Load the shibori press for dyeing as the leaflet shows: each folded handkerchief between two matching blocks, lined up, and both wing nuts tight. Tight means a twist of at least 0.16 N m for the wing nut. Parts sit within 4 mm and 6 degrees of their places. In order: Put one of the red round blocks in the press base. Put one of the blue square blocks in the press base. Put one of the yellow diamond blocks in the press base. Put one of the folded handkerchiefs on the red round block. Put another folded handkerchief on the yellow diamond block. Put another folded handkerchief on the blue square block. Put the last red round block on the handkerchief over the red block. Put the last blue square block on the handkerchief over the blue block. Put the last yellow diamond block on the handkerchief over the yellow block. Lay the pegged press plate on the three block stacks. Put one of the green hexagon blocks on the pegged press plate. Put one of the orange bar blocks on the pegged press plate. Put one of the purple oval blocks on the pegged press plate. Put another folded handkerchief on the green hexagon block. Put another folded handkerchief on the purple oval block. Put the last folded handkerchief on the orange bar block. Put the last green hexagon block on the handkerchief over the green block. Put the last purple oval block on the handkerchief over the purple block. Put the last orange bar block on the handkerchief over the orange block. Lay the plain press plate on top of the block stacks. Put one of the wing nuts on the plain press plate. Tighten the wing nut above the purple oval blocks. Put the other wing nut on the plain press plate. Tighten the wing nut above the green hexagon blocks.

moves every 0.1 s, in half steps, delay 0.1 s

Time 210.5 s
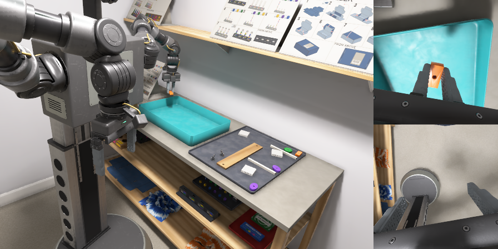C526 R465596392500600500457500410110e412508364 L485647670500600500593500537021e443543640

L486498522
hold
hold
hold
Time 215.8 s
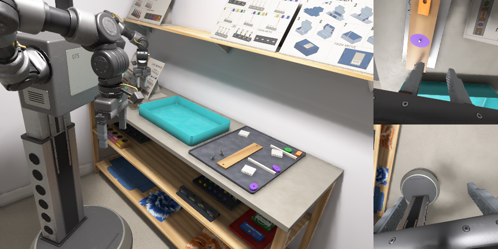C526 R455596422500600500478500402110e410508383 L440647685500600501583500556041e390544664

L607498425e578518520
L607500425e588522517
L609500426e596524514
L606500427e600526509
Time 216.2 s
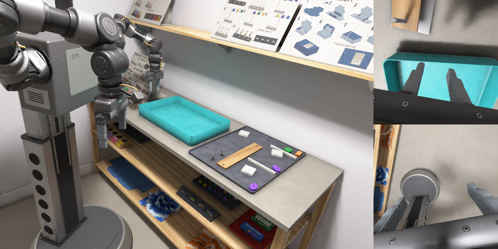C526 R455596422500600500478500402110e410508383 L463646669500600501583500556041e407547668

L605500429e602528504
L605500429e607532497
L604500428e611524488
L606502427
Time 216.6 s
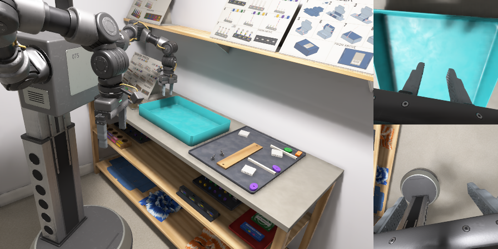C526 R455596422500600500478500402110e410508383 L485646653500600500583500556041e429553669

L604506427
L608508428
L606512427
L606514427e610538449
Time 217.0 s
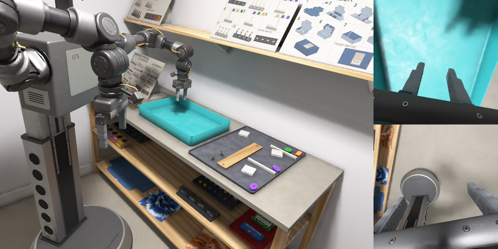C526 R455596422500600500478500402110e410509383 L508648638500600500583500556041e453561663

L604516428e606530438
L604516428e603520430
L602518428e600506422
L606516427e602488411
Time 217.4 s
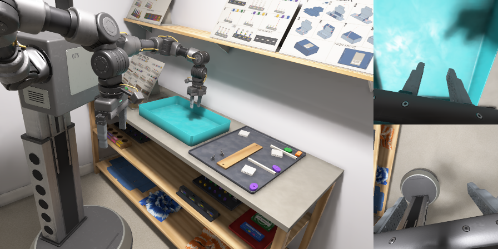C526 R455597422500600500478500402110e410508383 L530651622500600500583500556041e476568650

L605516429e594478400
L602514432e591476391
L596514436e576486385
L581512447
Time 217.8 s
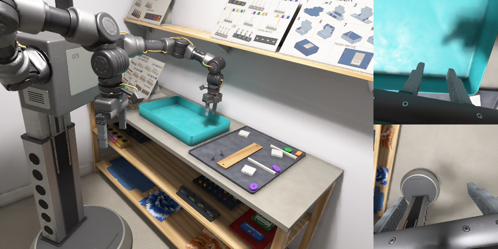C526 R455596422500600500478500402110e410508383 L552655607499600500583500556041e496565628

L555510462
L530506480
L511502494
L502502501
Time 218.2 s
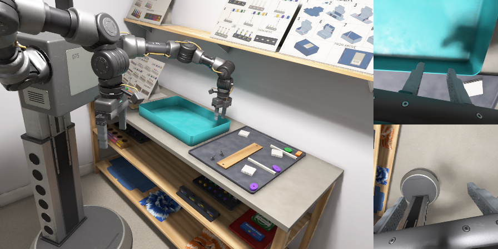C526 R455597422500600500478500402110e410508383 L563656600500600500583500556041e506566610

hold
L500500500
hold
hold
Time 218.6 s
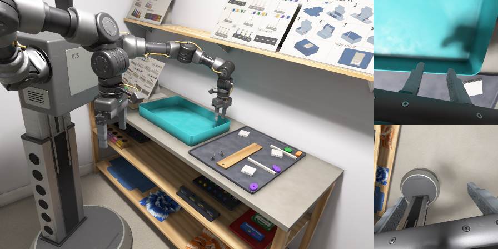C526 R455596422500600500478500402110e410508383 L563656600500600500583500556041e506566610

hold
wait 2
B503500498
B513500490
B526499479
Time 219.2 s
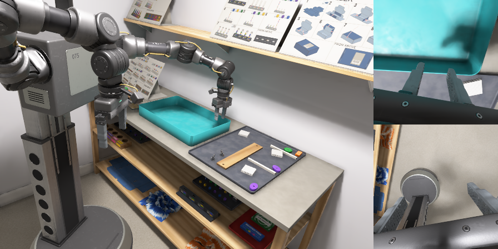C526 R455596422500600500478500402110e410508383 L563656600500600500583500556041e506566610

L507504494 B539499466
R508506490 B550498457
B558497453
L502500494500502500500 B562497450
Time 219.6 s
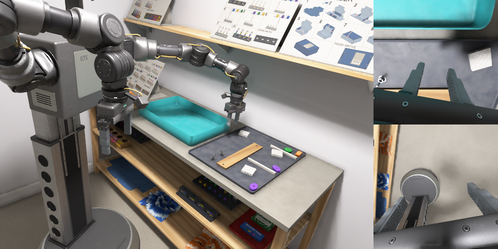C526 R461596411500600500470500405110e414508375 L583656579500600500587500549041e528566593

B562497451
B558497454
B552497459
B542498467
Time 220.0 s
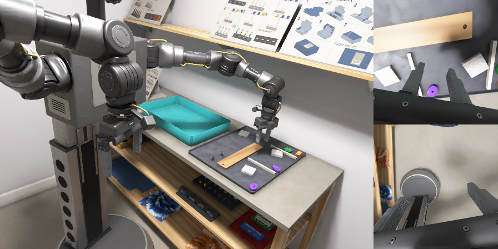C526 R469597389500600500457500410110e416508361 L614657538500600500594500535041e561566561

B531498477
R495496507 L495496507 B517499488
L494496508
hold
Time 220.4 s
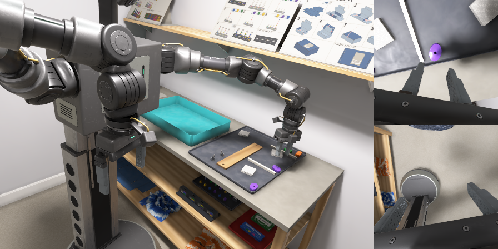C526 R472597376500600500450500413110e417508354 L628657514500600500596500528041e576566541

hold
hold
hold
hold
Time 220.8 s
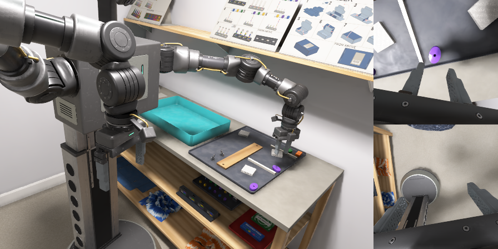C526 R472596378500600500450500413110e417508354 L627656516500600499596500528041e576566543

hold
hold
hold
hold
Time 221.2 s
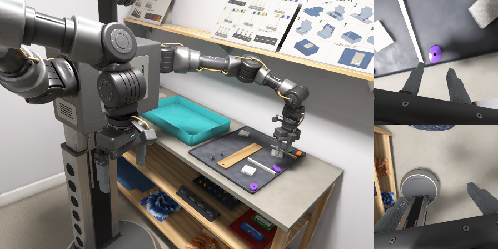C526 R472596378500600500450500413110e417508354 L627656516500600500596500528041e576566543

L500518500 B500500500
L497538501
L494562504502498501500
L496576505
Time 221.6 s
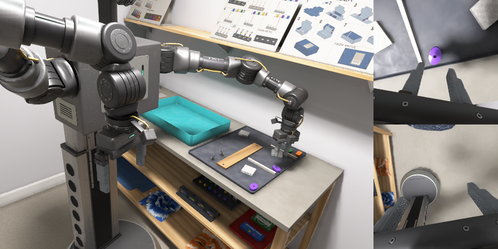C526 R472597378500600500450500413110e417508354 L626660516500600500596500528041e576568542

L497576503500498500500
L497560501
L499542502
L500526500
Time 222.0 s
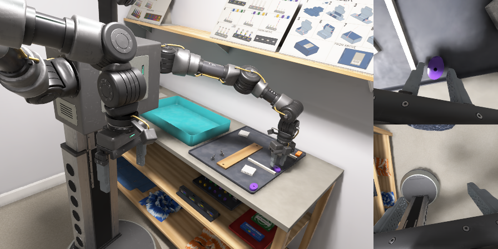C526 R472596378500600500450500413110e417508354 L626675517500600500596500530041e575578538

L500512500
hold
L500500500
L500500500500500500484
hold
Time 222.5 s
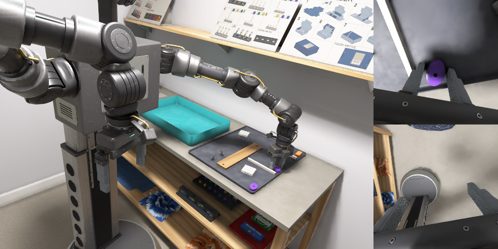C526 R472596378500600500450500413110e417508354 L626679517500600500596500529041e574581536

hold
hold
hold
L500500500500500500493
L500500500500500500504
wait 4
L500478500
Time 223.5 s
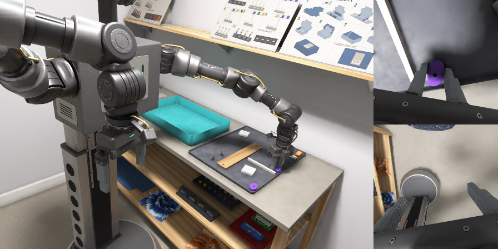C526 R472596378500600500450500413110e417508354 L626679517500600500596500529031e574581536

L497456503
L480440522
L458434543500502500500
L437442569500512500500e479444632
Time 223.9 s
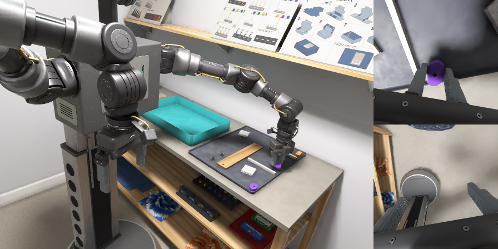C526 R472597377500600500450500413110e417508354 L624671518500600501596500529031e575575543

L423454587499520502500
L412464596499526502500
L413468594499530502500
L412470596499536502500
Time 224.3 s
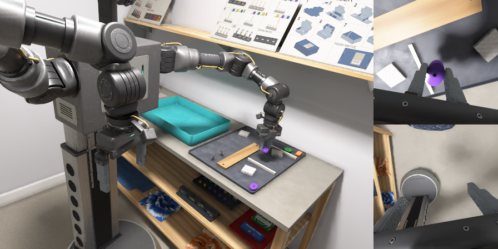C526 R472596378500600500450500413110e417508354 L610661535501600500599499517031e568566572

L412470596501538503500
L412470596501540503500
L411472595499542502500
L413472594499542502500
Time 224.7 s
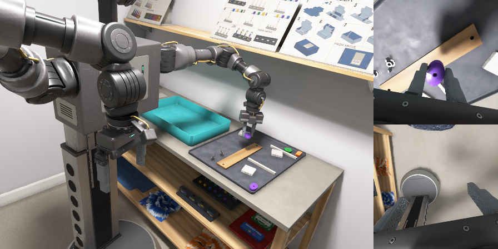C526 R472596378500600500450500413110e417508354 L591654555500600500599500490031e553563596

L413472594499544502500
L411476595502546501500
Re502500501 L411482595502546501500e391472565
L413488594499544502500e393442553
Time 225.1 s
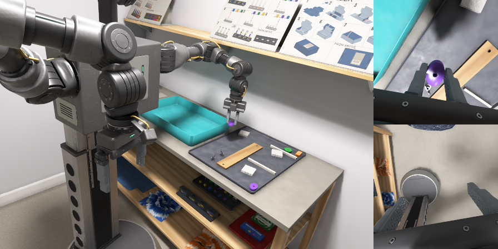C526 R472596378500600500450500413110e417508354 L573649575500600500591500458031e531564615

L412490596499544502500e391432543
L412494596500544500500
L414496596500542500500
L412498596500540500500
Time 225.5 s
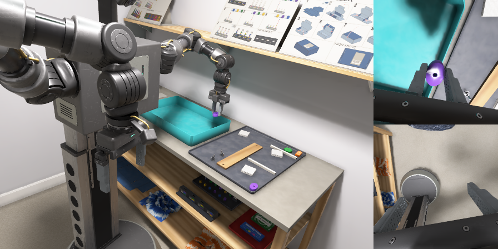C526 R472597378500600500450500413110e417509354 L554647596500600500572500431031e508552625

L412500596500538500500e391478513
L412500597500536500500
L412500596500534500500
L411500595500530500500
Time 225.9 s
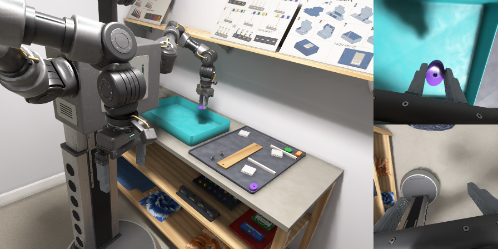C526 R472596378500600500450500413110e418508354 L536646616500600500550500414031e485546628

L411500595500524500500e417488491
L414500592503516499500
L425500581502508501500e453482489
L444498561e487468490
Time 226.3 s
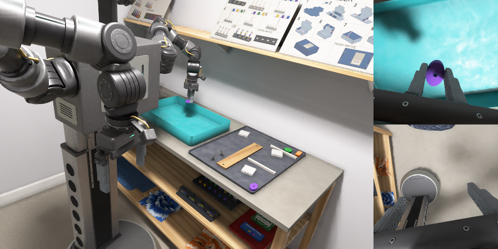C526 R472597378500600500450500413110e418508354 L517647637500600500534500406031e467542626

L463498541e499470493
L483500519e502482496
L495500507e501494498
Le498500499
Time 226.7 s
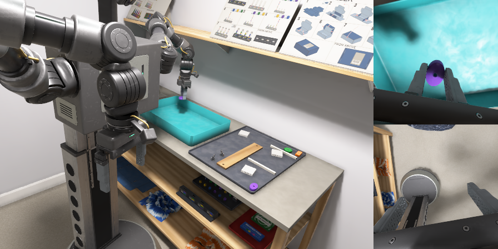C526 R472596378500600500450500413110e417508354 L508646646500600500533500406031e466537625

hold
hold
hold
B499500501
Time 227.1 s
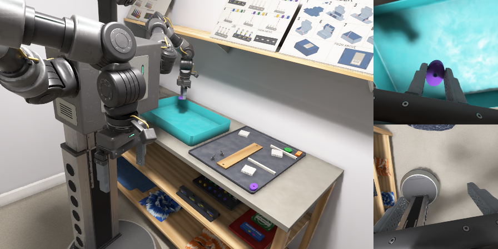C526 R472596378500600500450500413110e417508354 L508646647500600500533500406031e465537625

B492500506
B480500515
L495500502499500497500 B466499525
L491502507 B454499534
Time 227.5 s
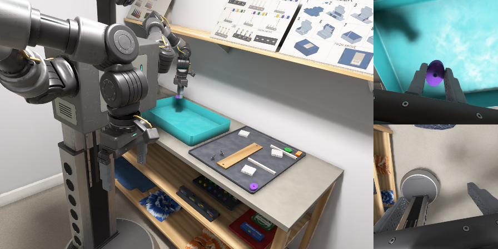C526 R472597381500600500453500412110e417508356 L500646651499600501536501407031e460537628

R492494510 L490502509 B445498540
B441498542
L498498499 B440498544
B445498540
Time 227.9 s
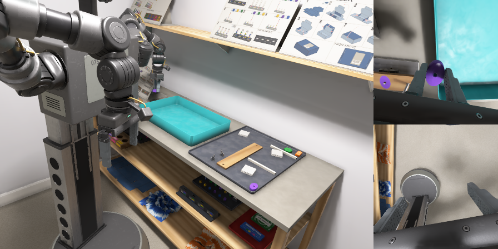C526 R464596403500600500464500407110e415508368 L459647673500600500547500412031e425537643

B452498536
B463499527
R503502497 B477499516
R507504494 L510498496 B490500507
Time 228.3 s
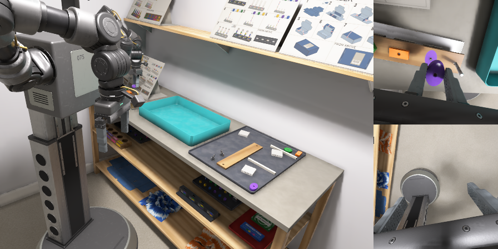C526 R457596417501600500473500404110e411508379 L425647686501600500555499417031e391537653

L511498494
hold
hold
hold
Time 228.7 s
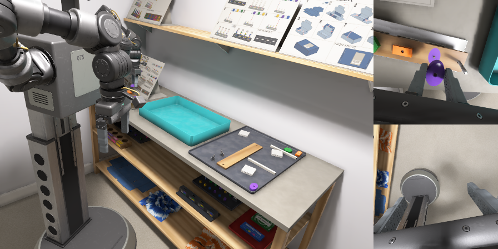C526 R458597417500600500474500403110e410508380 L425646686500600500556500417031e388537654

hold
hold
hold
hold
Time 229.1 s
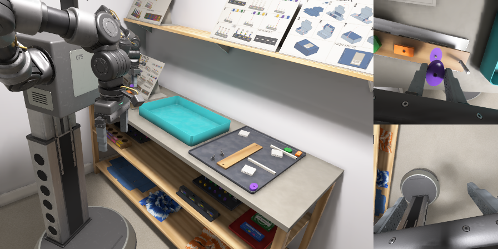C526 R457596418500600500474500403110e410508380 L424647687500600500556500417031e388537654

hold
L497504501
L499520502e512504507
L502542501e522512514
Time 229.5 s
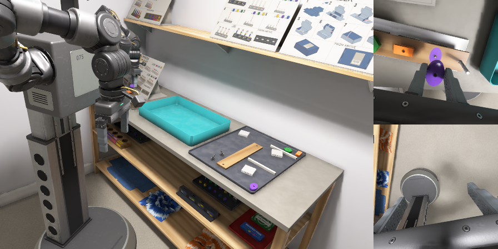C526 R457596417500600500474500403110e411508380 L424647686500600500556500417031e388538654

L502562501
L501574503
L501560503500502500500
L499536502
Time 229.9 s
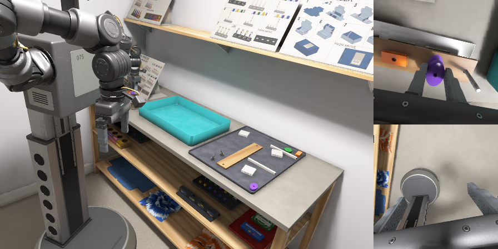C526 R457597417500600500474500403110e411508380 L424661687500600500556500417031e392544658

L498522499
L499516497
hold
L500502500
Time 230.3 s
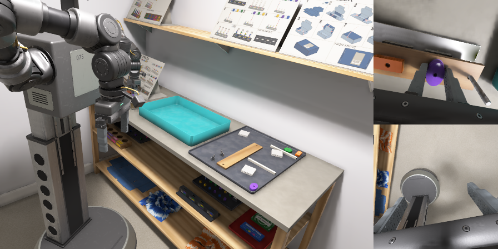C526 R457597417500600500474500403110e411508380 L424665687500600500555500417031e393549659

hold
L500500500
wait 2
L500500500500500500511
hold
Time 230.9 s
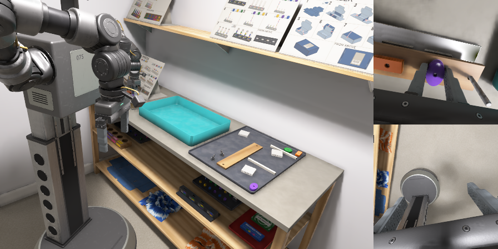C526 R457597417500600500474500403110e411508380 L424665687500600500555500417031e393549659

hold
hold
L500488500
L500468500
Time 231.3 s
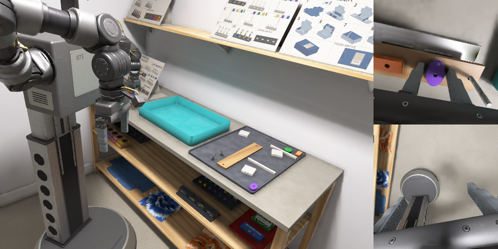C526 R457596417500600500474500403110e411508380 L424665687500600500555500417042e393549659

L500454506
L498456514
L511470515
L536486508
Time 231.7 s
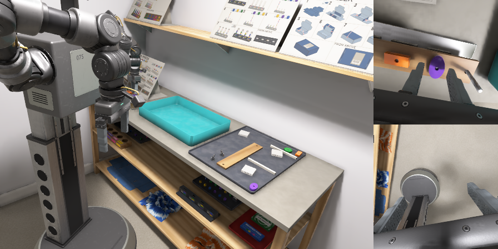C526 R457597417500600500474500403110e411508380 L424658688500600500555500417042e393543658

L568496494500496500525e533510514
L597500480500490500500
L621500470500486500500
L628500464500482500500
